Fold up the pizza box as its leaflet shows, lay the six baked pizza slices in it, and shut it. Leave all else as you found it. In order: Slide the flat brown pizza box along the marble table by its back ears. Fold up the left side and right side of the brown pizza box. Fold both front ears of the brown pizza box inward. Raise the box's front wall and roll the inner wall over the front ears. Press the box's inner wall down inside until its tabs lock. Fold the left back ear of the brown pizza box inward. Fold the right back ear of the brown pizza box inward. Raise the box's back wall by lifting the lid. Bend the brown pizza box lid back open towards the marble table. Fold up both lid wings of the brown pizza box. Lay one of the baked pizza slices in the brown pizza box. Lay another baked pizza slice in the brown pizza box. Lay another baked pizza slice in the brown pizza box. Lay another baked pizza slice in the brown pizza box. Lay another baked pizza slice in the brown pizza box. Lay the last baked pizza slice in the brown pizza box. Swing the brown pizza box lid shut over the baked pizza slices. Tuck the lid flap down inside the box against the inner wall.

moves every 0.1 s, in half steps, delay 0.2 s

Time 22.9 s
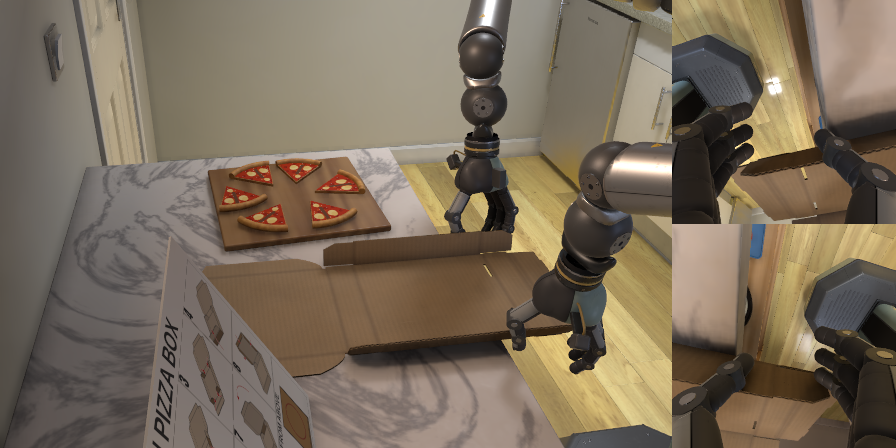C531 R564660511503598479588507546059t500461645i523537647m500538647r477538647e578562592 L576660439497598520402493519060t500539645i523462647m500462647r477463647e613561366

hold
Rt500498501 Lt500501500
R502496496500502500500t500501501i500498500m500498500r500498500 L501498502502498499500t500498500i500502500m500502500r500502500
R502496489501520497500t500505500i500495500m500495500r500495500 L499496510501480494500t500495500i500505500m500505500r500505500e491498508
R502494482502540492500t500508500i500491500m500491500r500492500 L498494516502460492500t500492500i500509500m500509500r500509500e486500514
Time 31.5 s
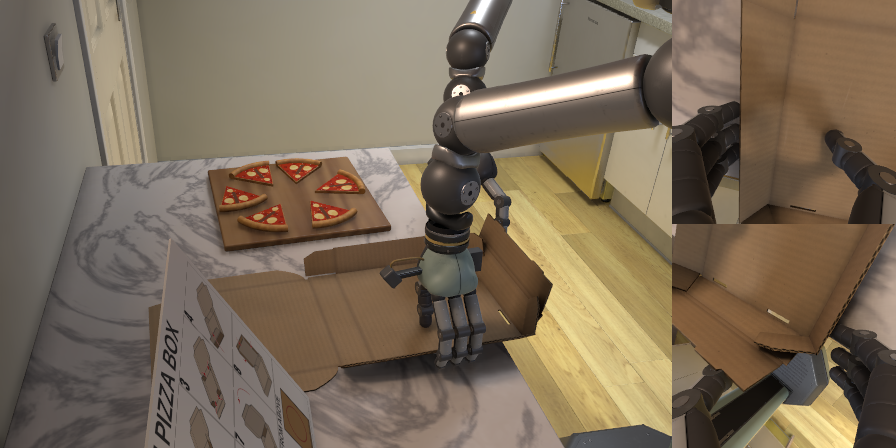C531 R560654504508585447435545562089t500447645i523554646m500554646r477554647e586560603 L539660444502599489467511594080t500550645i523452646m500452647r477452647e587554409

R487496492494496499500t500499500 L518514505491468501500
R488496489494496499500t500499500 L518514505490468499500r500502500e493512529
R488494486496496501500 L516514506490468499500e492502534
R489494483496498501500t500499500 L516514506490468499500e492502534
R489492481496502501500i500498501 L516514506490470499500r500503500
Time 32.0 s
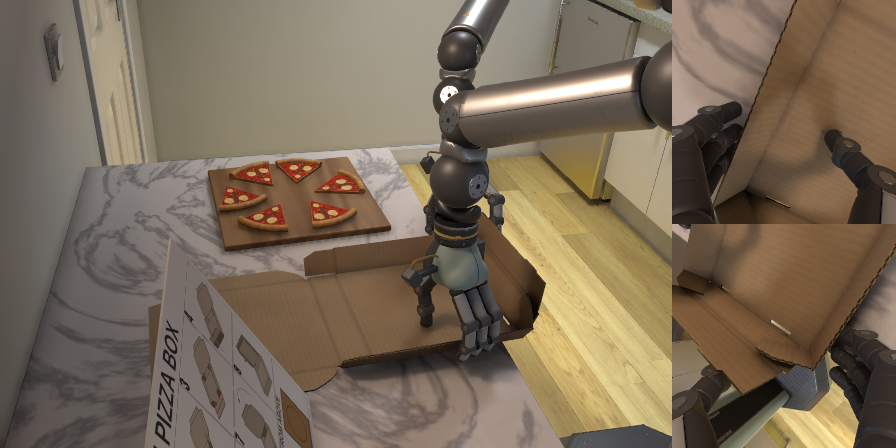C531 R557653502510582443432547557090t500446645i523555646m500554646r477554647e585561602 L542660446502599486441513580080t500550645i523452646m500452647r477450646e587555410

R491492479496502501500t500498500 L513514506490470499500r500504500
R491490479496502501500i500497501 L513516506490470499500e492512534
R491490479498506497500i500496501 L511516505490476499500r500505501e492506539
R491492479501510494500i500495500 L509516503492482498500e493508533
R491494479506514491500i500494500 L508516502493488497500r500506501e494510528
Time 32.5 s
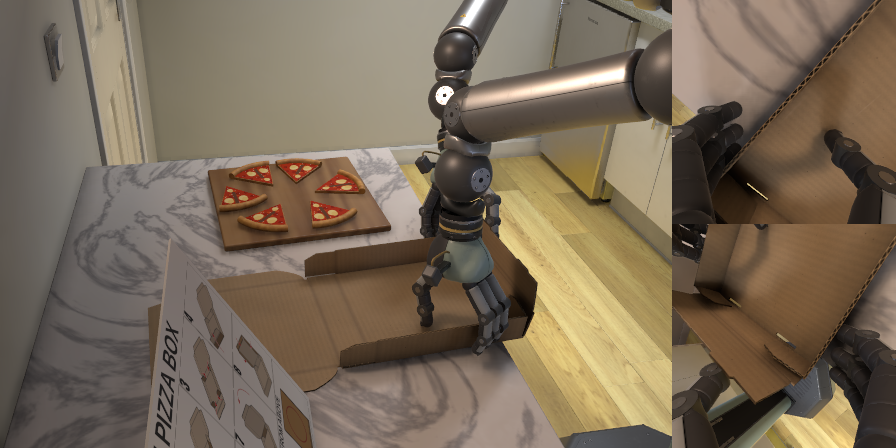C531 R554652498509580440433549556092t500444645i523557647m500554646r477554647e584562600 L545660448503598482422513561080t500550645i523452646m500452647r477450646e586554413

R492494481511518488500e479490473 Lr500508500e495512525
R491496482513520487500i500494501e477490470
R489496481511520488500i500494501e477492470 Lr500509500
R491498482511520488500
R491498482511522488500t500501501 Lr500509500
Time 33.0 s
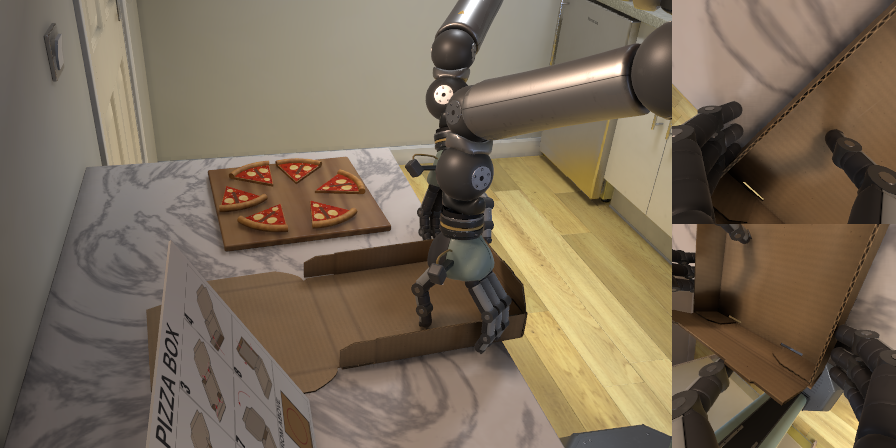C531 R552651495508583445448550569092t500444645i523556646m500554646r477554647e580560595 L545660449502598481419513557081t500551645i523452646m500452647r477449646e586553414

R493500486509516492500i500493501 Lr500510500
L507516500498496494500
Lt500499500
Ri500493501 Lr500510500
Lr500511500
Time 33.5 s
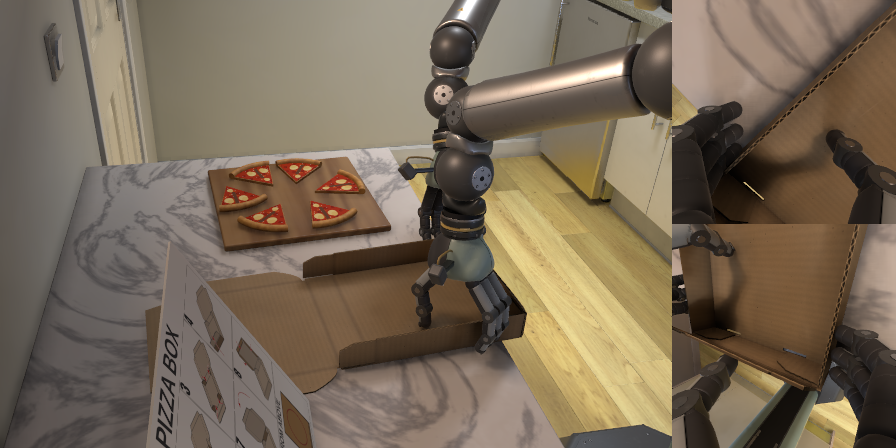C531 R551651493508586450460549578092t500444645i523555646m500554646r477554647e577559591 L545660449502598481419513557081t500551645i523452646m500452647r477450646e586553414

R492502491506502498500 Lt500498501r500511501
R481504486516504494500t500501500i500493501
R478506481526508495500i500493501 Lt500497501r500511501
R484508480532512498500 Lr500511500
R492510481534512501500 Lt500496501
R496512483537510504500t500500499 Lr500512500
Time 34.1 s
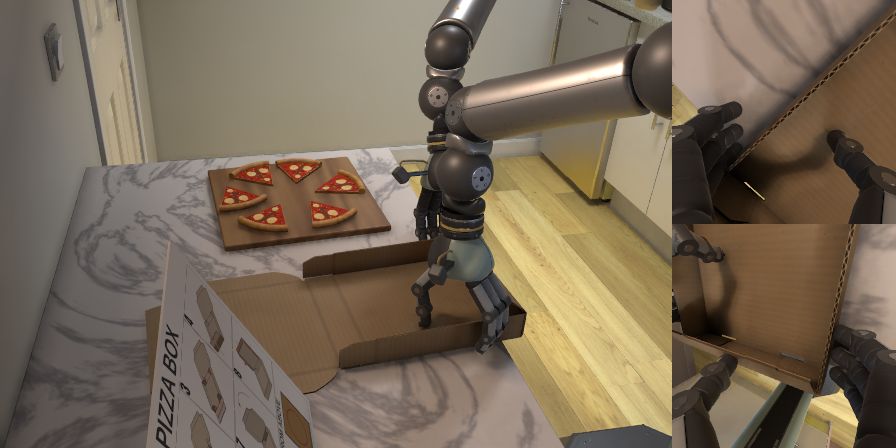C531 R548651491509591459464542583092t500444645i523554647m500554646r477554647e573557583 L545660448503598481419513557082t500552645i523452646m500452647r477451647e586553414

R501516487536504507500 Lt500495501
R502518489536498510500 L506514501
R497514488526500507500i500495500 L495510496502500496500
R484510484514506503500 L479502490509504499500t500494501
R475506481507510503500t500500501 L462500482507506500500r500513500
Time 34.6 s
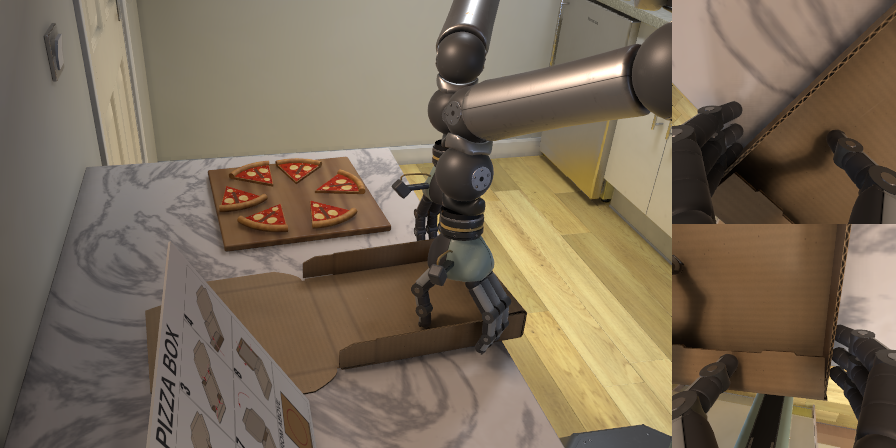C531 R547654489503599488468513594091t500445644i523553647m500554646r477554647e566553562 L545660449503598481419513557082t500552645i523452646m500452647r477451647e586553414

R473504477504512502500 L452498482503510498500t500498500
R482504483t500501501 L463498488500508500500t500501500
R494502492501502502500m500499501 Lt500502500r500509499
L498498501500500500500
Rt500502501 Lt500503499r500508499
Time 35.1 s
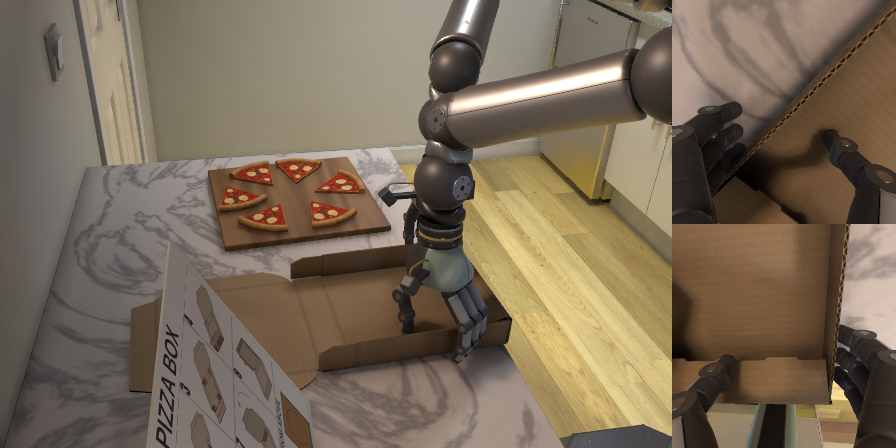C531 R541655485502600493476507597093t500443645i523554646m500555646r477554647e565553553 L536660445502599486423510563077t500547645i523452646m500452647r477454647e586553414

L502498503r500507499
Rr500499500 Lr500506500
Lt500502500r500505500
Rm500498500 L504494495503498501500t500496500i500504500m500504500r500502500
Rt500502500 L508488483507498500500t500492500i500507500m500507500r500501500
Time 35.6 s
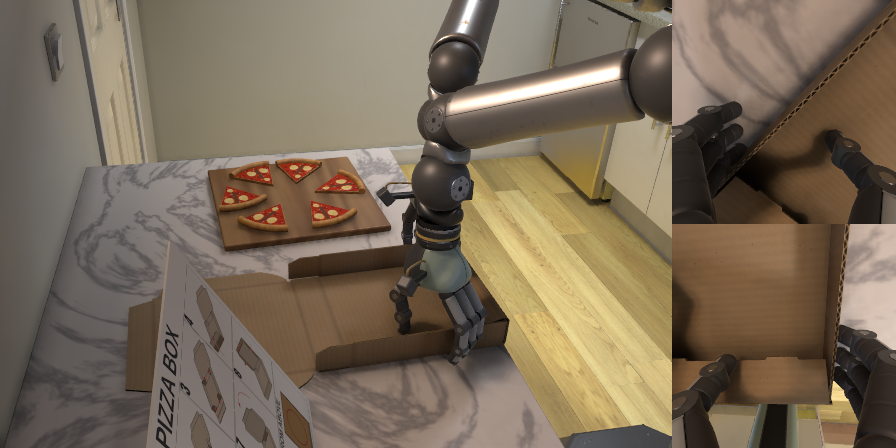C531 R540655484501600493476507597093t500444645i523554646m500555647r477555647e565553553 L536660444502599486424511564080t500550645i523452646m500452647r477455646e586553414

Rt500503500i500495501 L513472472513496501500t500489500i500510500m500510500
L515454473516492502500t500490500i500511500m500511500r500499500
L520446487515484504500t500490500i500512500m500511500
L528450506514474503500t500490500i500512500m500512500
R506504501t500504500 L533464521511466502500t500489500i500511500m500511500
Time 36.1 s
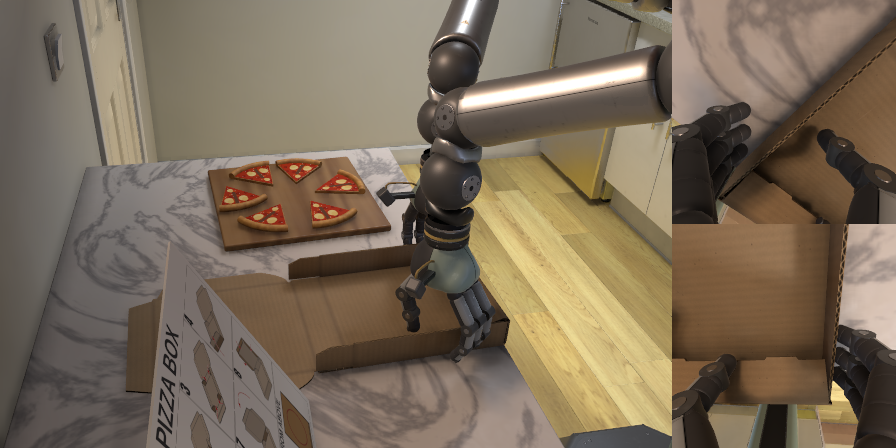C531 R540655484501600492476507597093t500443645i523554647m500554647r477554647e565553553 L537654440501600494421505562061t500541645i523462647m500462647r477456647e589549403

L538480535507460500500t500490500i500505500m500505500
Ri500496500 L541492540504454499500t500495500i500504500m500504500e503506491
L544496540504454499500t500499500i500501500m500501500r500501500e501508497
Rt500504501 L544494540506454498500t500490498i500506499m500506499r500507500
L546494539506454498500t500499500i500501500m500501500r500501500
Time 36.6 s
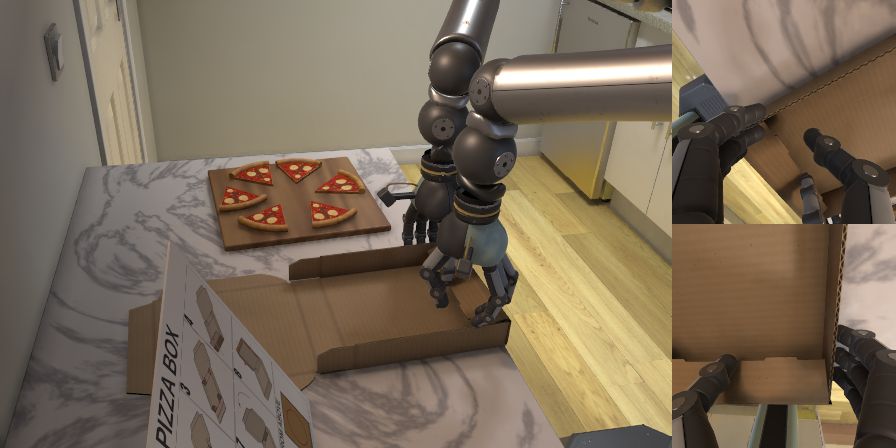C531 R540655484501600492476507597092t500444645i523553647m500554647r477554647e565553552 L546646446499600503406498533036t500528645i523475647m500474647r477455647e594547393

Ri500497500 L544496538506456498500t500499500r500503500
L542496537505458497500r500505500
L532504529503464498500r500509500e497494509
L515516519502474499500r500511500e495492511
L504522509502486499500r500511500e493508512
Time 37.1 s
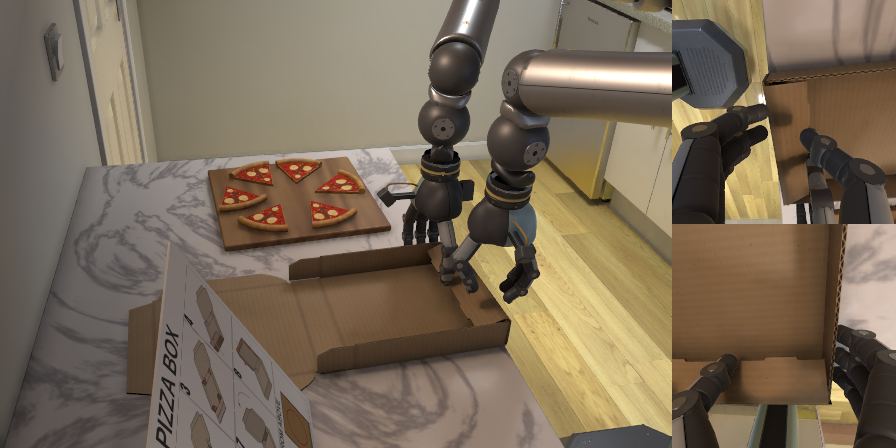C531 R540655484501600492476507597092t500444645i523553647m500554647r477554647e565553552 L558645457499600507400499491031t500525645i523477646m500476646r477460647e594551391

Ri500497500 L495526503t500497500i500501500m500502500r500501500
L493526497t500488497i500506499m500506499r500503499
Rm500500499 L495524496t500501500i500499500m500499500r500505500
Ri500498501 L496514498m500498500
Lt500507502
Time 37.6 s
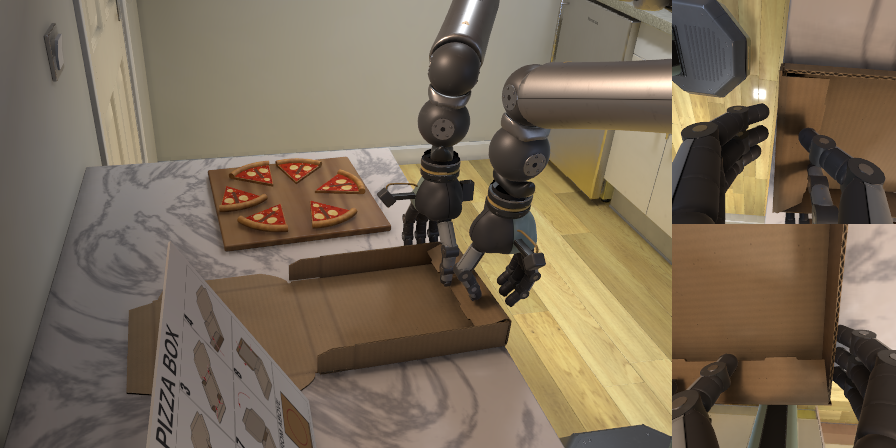C531 R541655484501600492476508597092t500444645i523553646m500554647r477554647e565553552 L558651459498600508402500479026t500522644i523478646m500478646r477470647e593552393

Rm500500501 Lt500506502
Rt500502500m500500501 Lt500505501
Lt500504501
Ri500498500 L500504500t500497500i500503500m500503500r500504500
Rt500501500 L500508500t500492500i500507500m500507500r500507500
L503512501t500488500i500510500m500510500r500510500
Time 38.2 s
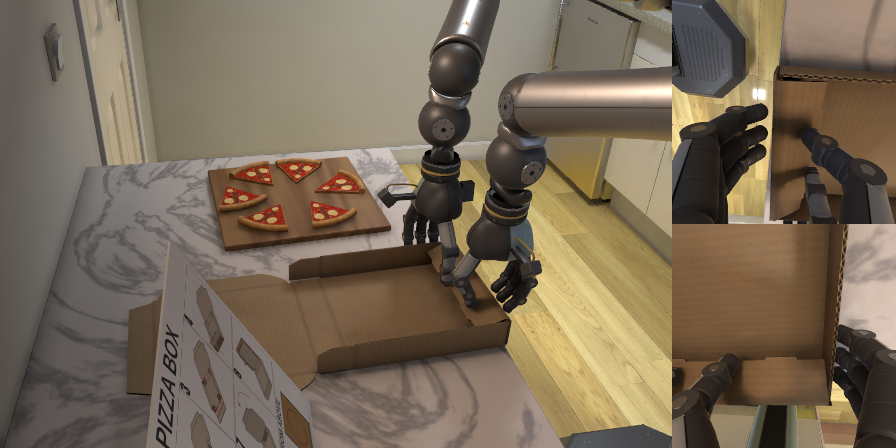C531 R541656484501600493476507597091t500445645i523554647m500554647r477554647e565553552 L558653459498600508402500479033t500527645i523476646m500476646r477476647e593553394

Rt500499500 L506516501i500504500m500504500
Rt500498500 L506518501t500495498i500501499m500501499r500502499
L507520500t500496497
R506492506499504498500 L508518502i500501499m500501499
R517482515496510498500 L510516501t500498499r500501499
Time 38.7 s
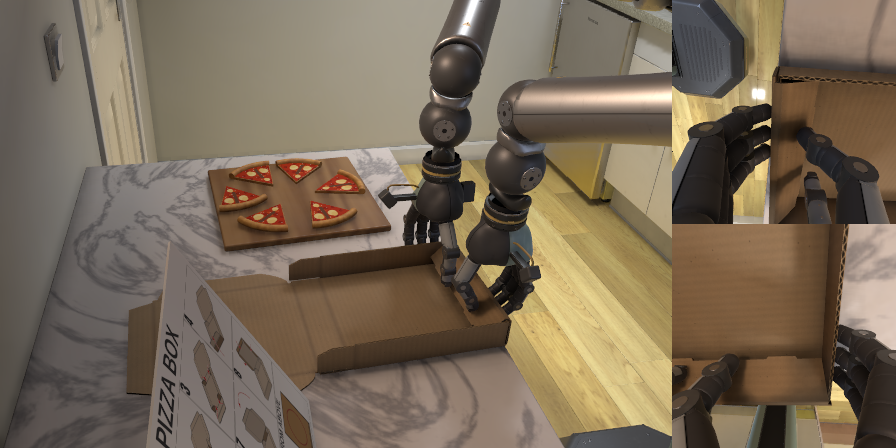C531 R541656484501600493476507597091t500446645i523554647m500554647r477554647e565553552 L557656459498600508402500479023t500521646i523481647m500481647r477482647e593555394

R528474527496512498500i500499500 L511514502t500499500
R534472540496508498500i500501500 L511512502
R534476540496500498500i500502500 L511510502
R527484533497494499500 L510510501t500498500i500501500m500501500r500501500
R516492520500492500500 L507508500t500497500
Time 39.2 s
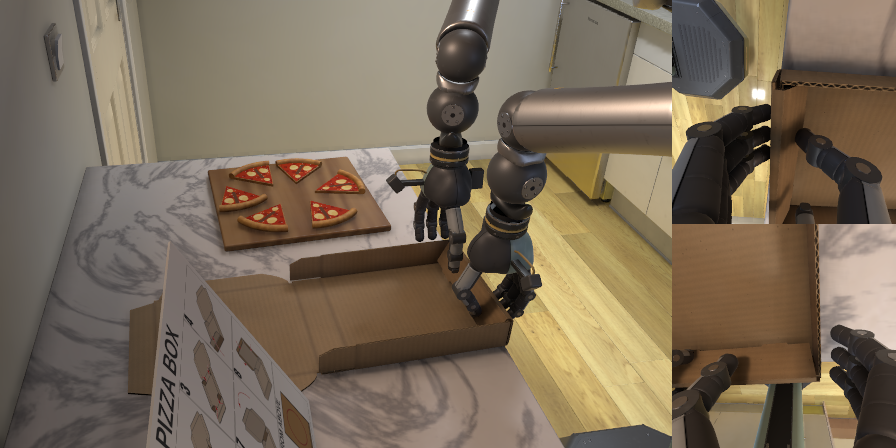C531 R546651489502600491483510598092t500445645i523552647m500554647r477554647e566551561 L558659459498600508402500479020t500520644i523481646m500481646r477482646e592557394

Li500502500m500502500r500502500
L504504499
Lt500497499
R503498501 Lt500496499i500502499m500502499r500502499
Lt500494498i500504499m500503499r500504499
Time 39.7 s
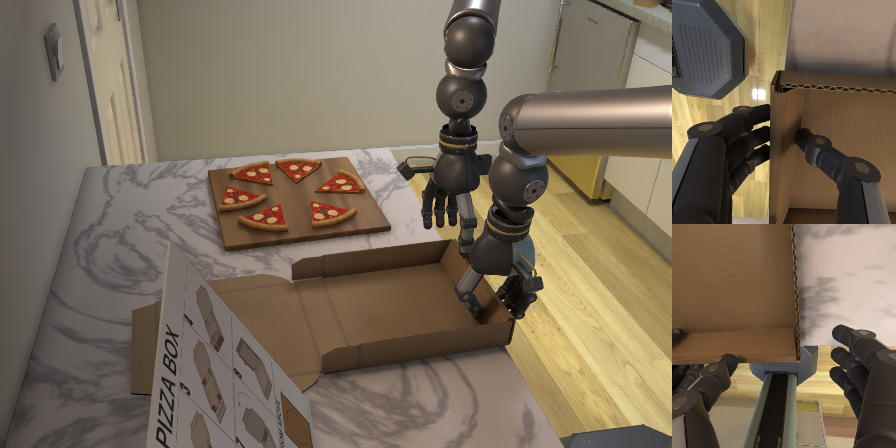C531 R549649494502599490479510597092t500445645i523554647m500554647r477554647e568550567 L559660460498600508402500479019t500519644i523482646m500482646r477483646e593557394

Lt500493498m500504499
Lt500493498r500504499
Lt500492498i500504499m500504499r500504499
Lt500492498i500504499m500504499r500505499
Lt500491497i500505499m500505499
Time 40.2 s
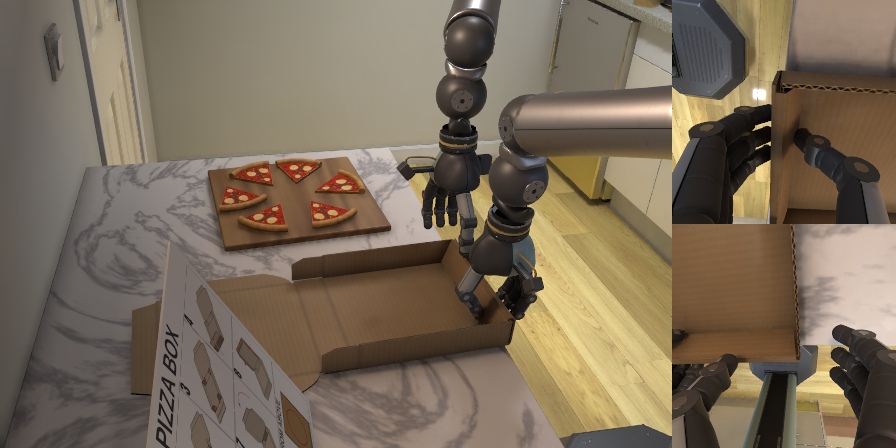C531 R549649494503599490479510597092t500445645i523554647m500554647r477554647e568550567 L559660460498600508402500479016t500518643i523483646m500484646r477484646e593557394

Lt500490497i500506499m500506499r500506499
Lt500489496r500506498
Lt500489496i500506498m500506498r500507498
Lt500488495i500507498m500507498r500507498
Lt500487495r500508498
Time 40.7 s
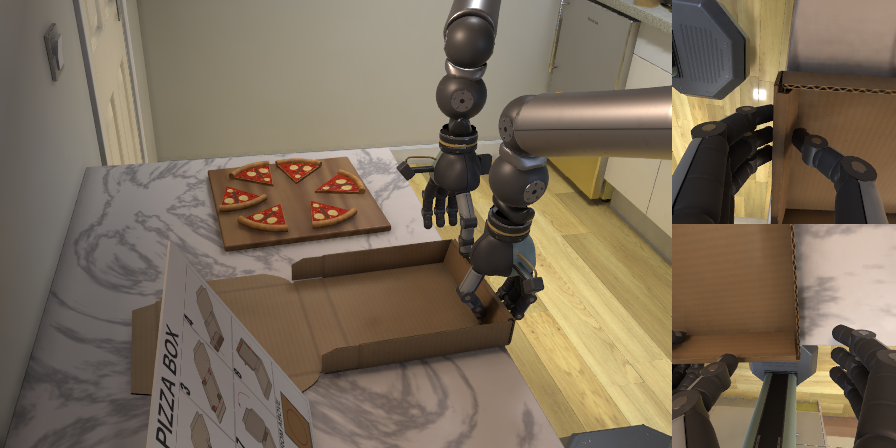C531 R549649494503599490479510597092t500445645i523554647m500554647r477554647e568550567 L560660460498600509402500479012t500515643i523485646m500485646r477486646e593557394

Lt500486494i500507498m500507498
Lt500485494i500508498m500508498
Lt500484493r500508497
hold
Lt500482492i500509497m500509497r500510497
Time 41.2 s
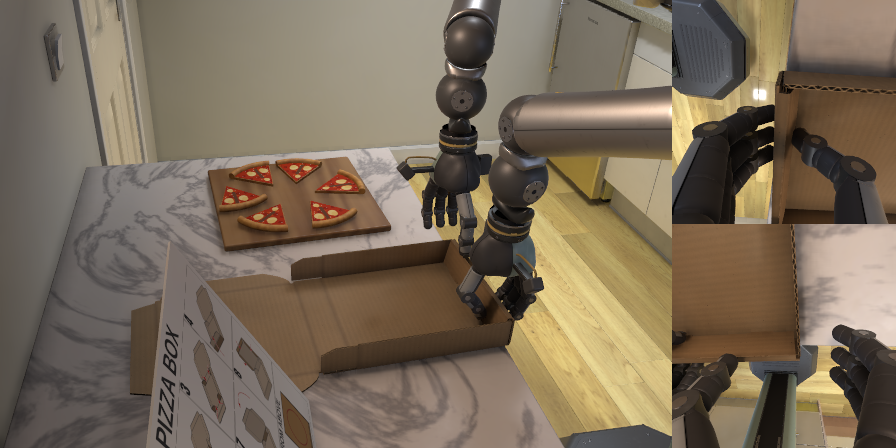C531 R549649494503599490479510597092t500445645i523554647m500554647r477554647e568550567 L559660460498600508402500479011t500515643i523486646m500486646r477487646e592557394

hold
Lt500481491i500510496m500510496r500510496
Lt500481491i500511496m500511496r500511496
Lt500480490r500511496
hold
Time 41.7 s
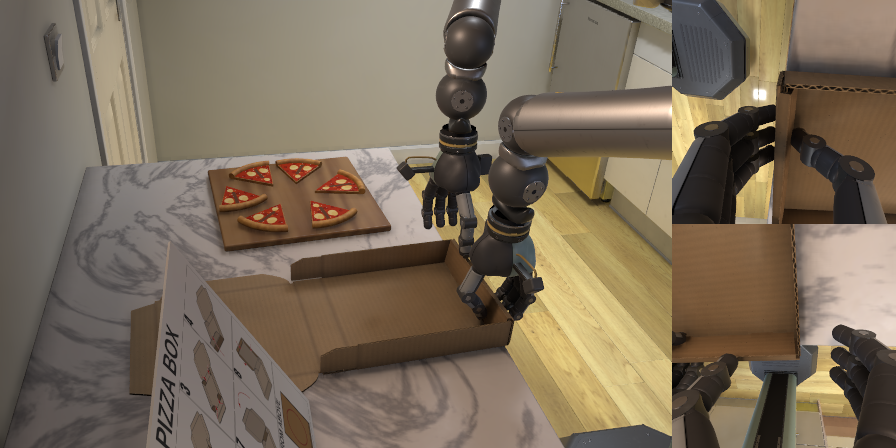C531 R549649494503599490479510597092t500445645i523554647m500554647r477554647e568550567 L560660460498600508402500479009t500514643i523487646m500487646r477488646e592557394

Lt500479489i500511496m500511496r500511496
hold
hold
hold
hold
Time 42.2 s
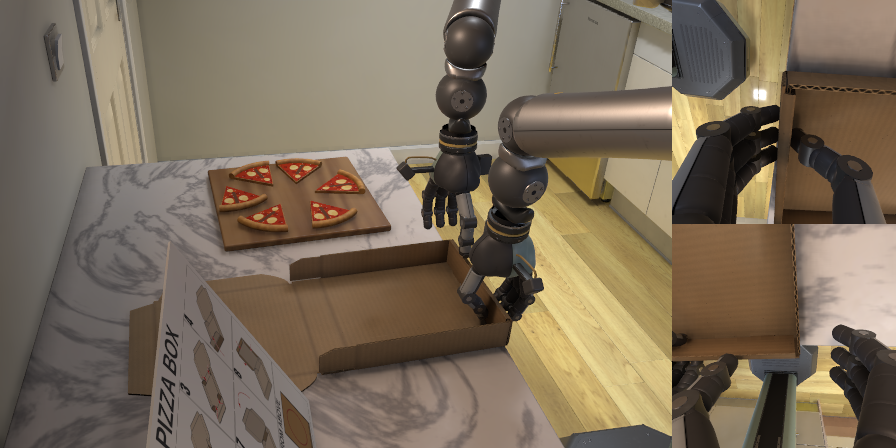C531 R549649494503599490479510597092t500445645i523554647m500554647r477554647e568550567 L559660460499600508402500479005t500512643i523489645m500489645r477490645e592558394

hold
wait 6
L501498502
hold
hold
R503500501
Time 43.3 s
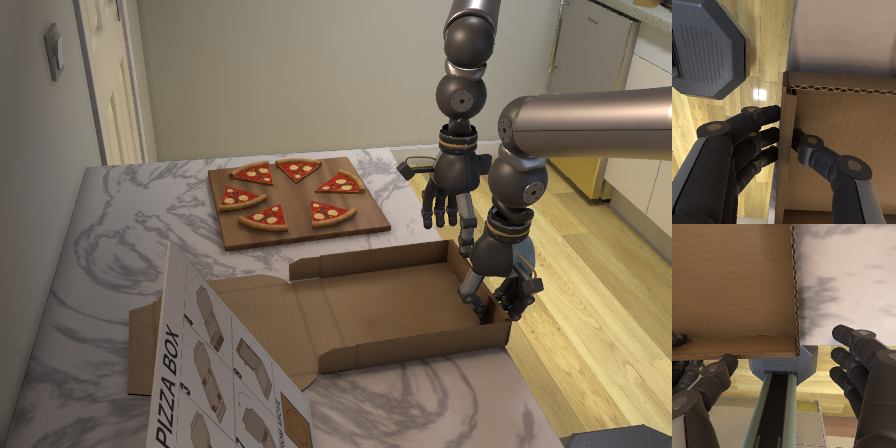C531 R549649494503599490479510597092t500445645i523554647m500554647r477554647e568550567 L559660460499600508402500479004t500512643i523490645m500490645r477490645e592558394

R503510501
R502520499 L503500501
R502520499
R502516499 L503502501
R503522501
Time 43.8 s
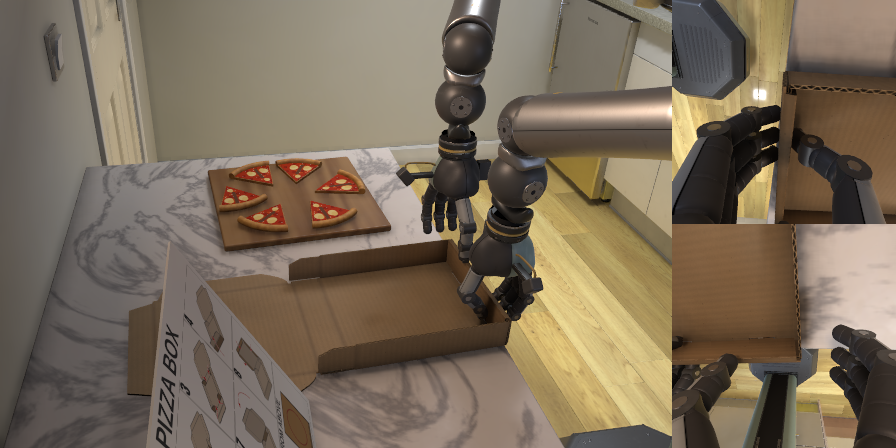C531 R549652494503599490478511597092t500445645i523554647m500554647r477554647e568551567 L559660460498600508402500479004t500512643i523490645m500490645r477490645e592558394

R503526501
R503526501
L502502499
hold
hold
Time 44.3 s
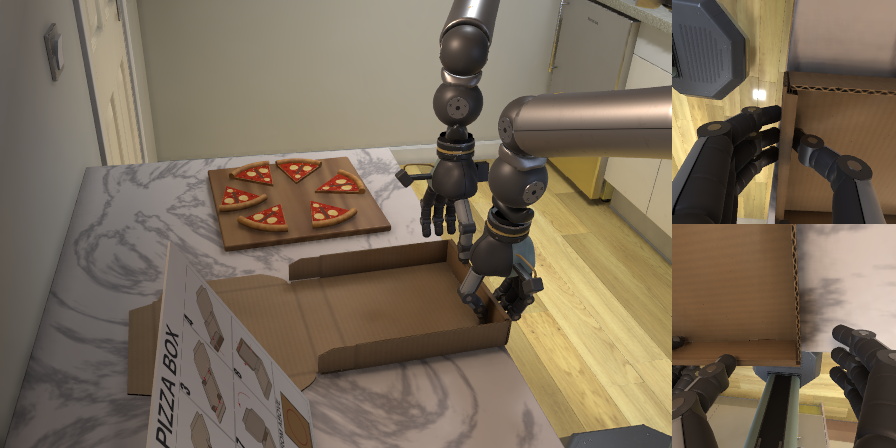C531 R549653495503599486478515596093t500443644i523554647m500554647r477554647e568553569 L559660460498600508402500479004t500512643i523490645m500490645r477491645e592558394

R503524498t500502501 Lt500484492i500507498m500507498r500507498
R503528498 Lt500494497i500502499m500502499r500502499
Lt500501500i500499500m500499500r500499500
R504528499t500502502
Li500499500m500499500r500499500
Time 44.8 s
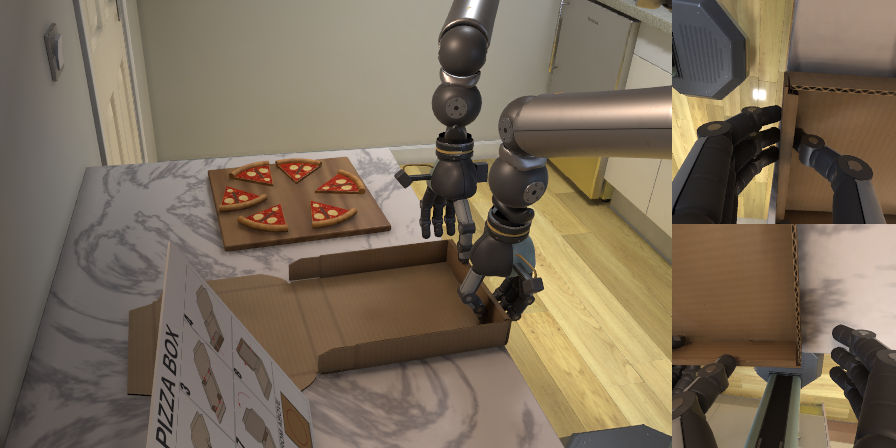C531 R549653495503599484478516596093t500443644i523554647m500554647r477554647e568553570 L560660460498600508402500479005t500513644i523490645m500490645r477491645e592558394

Lt500500499i500499500m500499500r500499500
Rt500503503 Lt500502499i500497500m500497500r500497500
Rt500504503 Lt500507500i500492501m500492501r500492501
Lt500513501i500488501m500488501r500487501
Lt500515501i500487501m500487501r500487501
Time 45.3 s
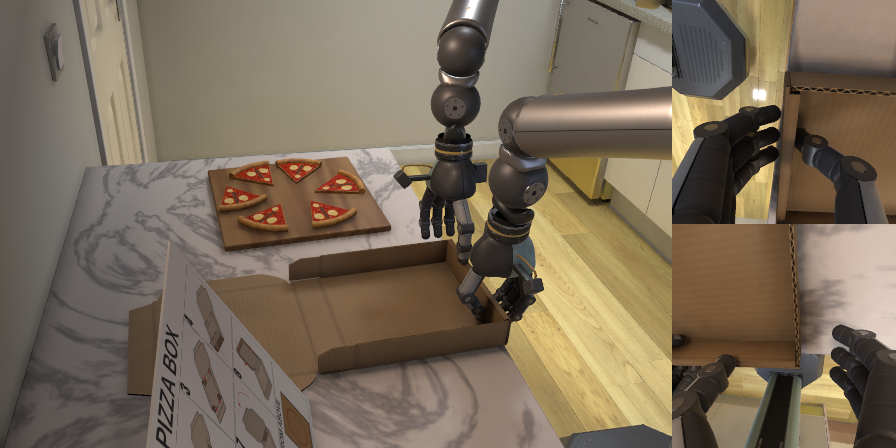C531 R548654495503599484478517596094t500443645i523554647m500554647r477554647e568554570 L560661460498600508402500479011t500516643i523487645m500487645r477488645e592558394

Rt500505502 Lt500509501i500491501r500490501
Lm500494501
Rt500505501
R506524498t500505501 L499494498
R506504498 L499472498i500499500
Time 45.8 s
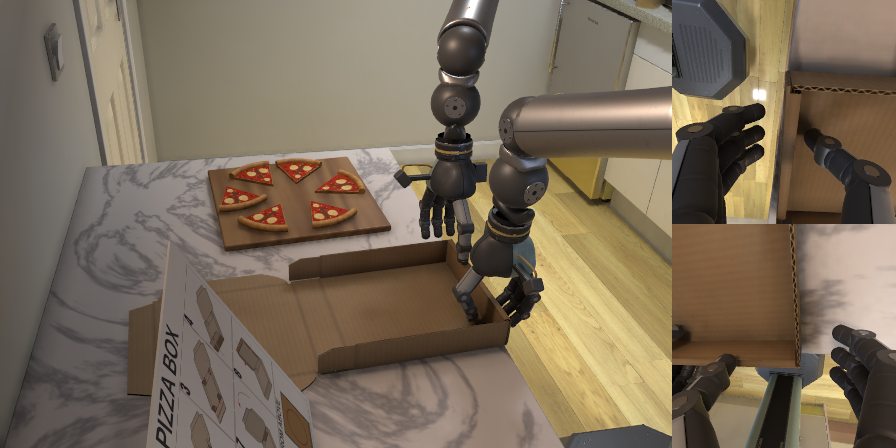C531 R549653495503599483478517596093t500443645i523554647m500554647r477554647e568554571 L560661460498600508402500479038t500529645i523473646m500473646r477473646e592558394

R508480497t500505501 L499446496500502500500
R513454498517504503500 L493428483497514499500
R521440503518508505500t500501500e498448468 L488424467494532502500
R529450507519510504500t500498499e499446462 L479444447488552501500e505442504
R533466509520512501500t500497499e499452455 L469466432483566499500
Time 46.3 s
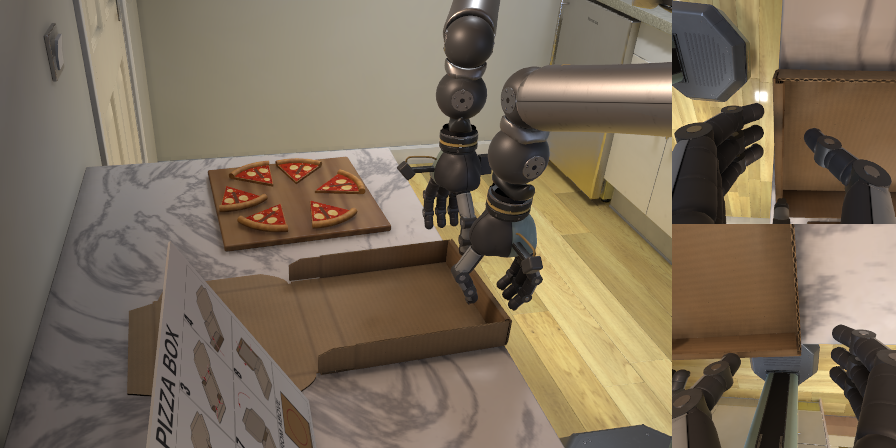C531 R550647494502600491480510598089t500447646i523554647m500554647r477554647e568550568 L558649457499600507401500487039t500529645i523472646m500472647r477473646e593552393

R532478508520512501500e500452450 L457476425483572499500
R531484506519512504500e502456448 L456482426485570496500
R528486506517510503500e503462455 L462482436487562494500
R523488506513508501500e503476464 L474484455489546495500
R515492504e502486482 L488490479494526499500
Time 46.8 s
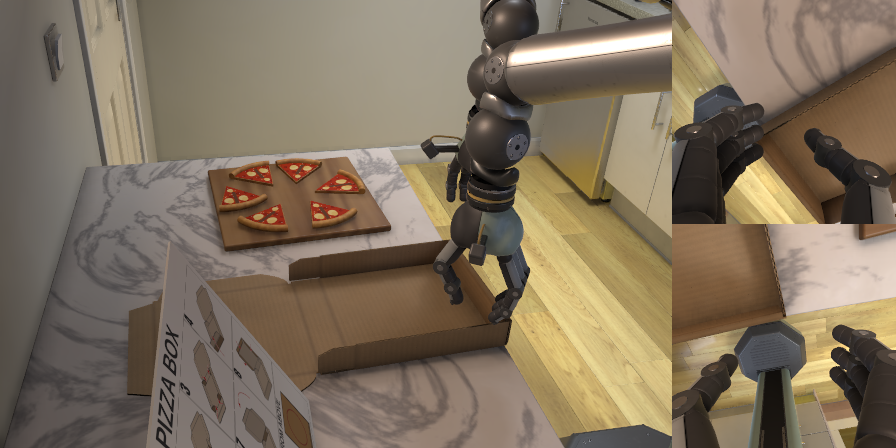C531 R558640497499600508491492599092t500445645i523554647m500554647r477554647e568536558 L548641438501600493411504546039t500529645i523472646m500472647r477473646e595539394

R507498503503502501500e500498493 L497496495
Re498504494
hold
hold
hold
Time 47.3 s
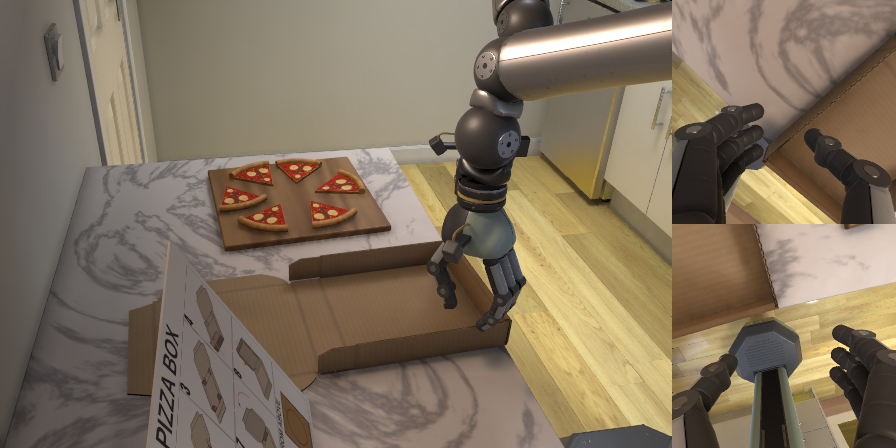C531 R560639498499599513494487599092t500444645i523554647m500554647r477554647e569532553 L545639434501599490420507559039t500529645i523472646m500472647r477473646e595536396

L504500502
R506500501
hold
L503500501
hold
hold
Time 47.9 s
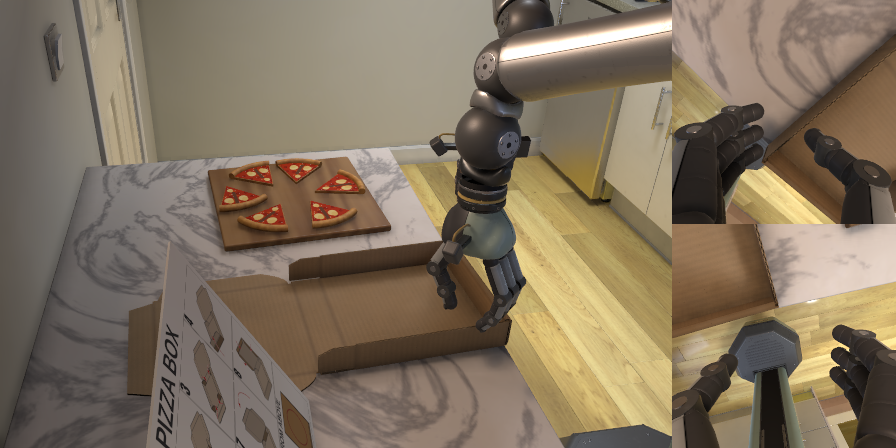C531 R561639497499599513494487599092t500444645i523554647m500554647r477554647e569532553 L545639434500599490420507559039t500529645i523472646m500472647r477473646e595536396

B503499501
B510496505
B519492510
B529487515
B538484519
B544482522
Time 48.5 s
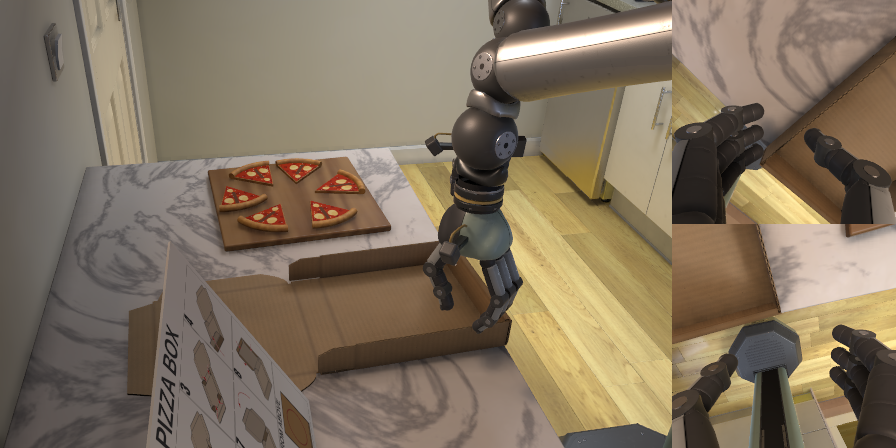C531 R557638496499599513493487599092t500444645i523554647m500554647r477554647e564532552 L543639433500599490419506558039t500529645i523472646m500472647r477473646e592536396

B547480524
B548480524
B546481524
B542483522
B536484519
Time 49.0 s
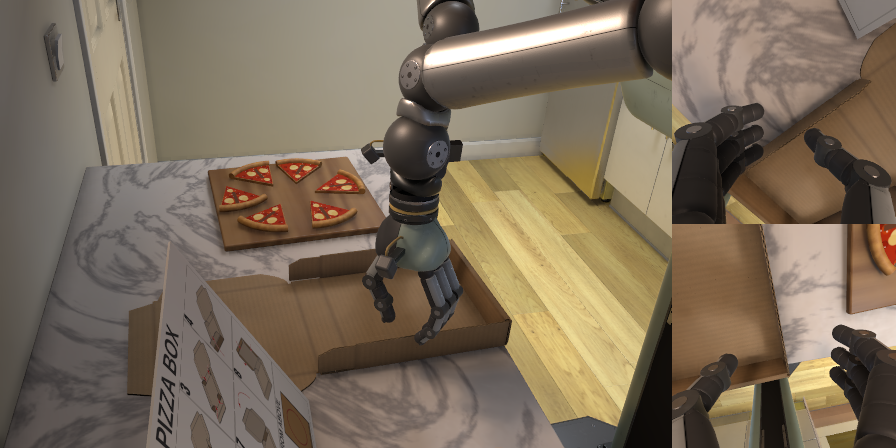C531 R531639492498599512484487598092t500444645i523554647m500554647r477554647e534533548 L522640427502599490414507551039t500529645i523472646m500472647r477473646e575536394

B529487515
B520491511
B511496506
hold
R506496498
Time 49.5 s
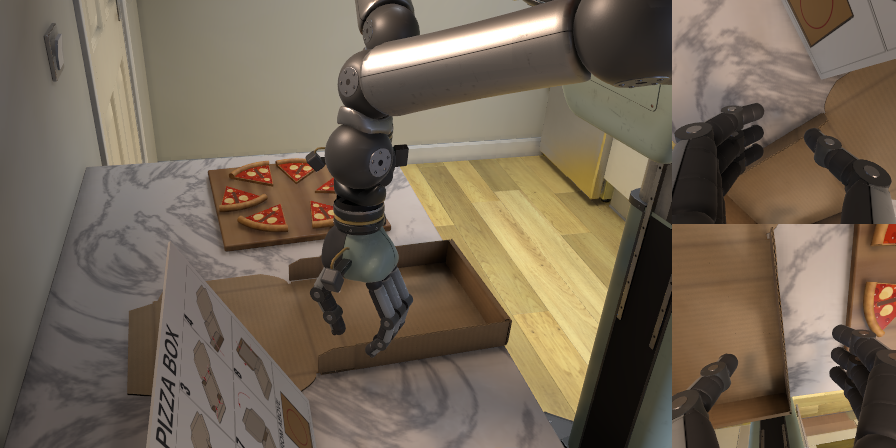C531 R512639487497599512478487597092t500444645i523554647m500554647r477554647e511532543 L507639422502599490411507545039t500529645i523472646m500472647r477473646e563536392

hold
hold
hold
hold
hold
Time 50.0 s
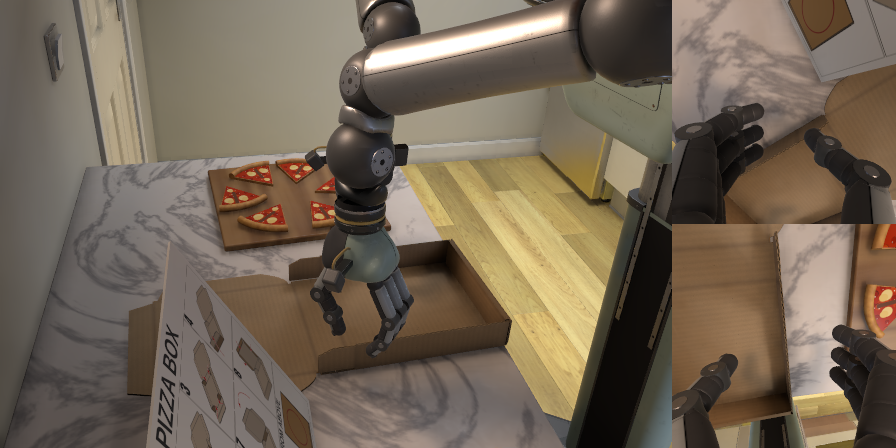C531 R512639486497599512478487597092t500444645i523554647m500554647r477554647e511532542 L507639421502599490411506545039t500529645i523472646m500472647r477473646e562536391

hold
hold
R503502501t500501500 L503500501
R502526499t500504500i500497500m500497500r500496500 L502512499
R502554499t500507500i500494500m500493500r500493500 L503526498
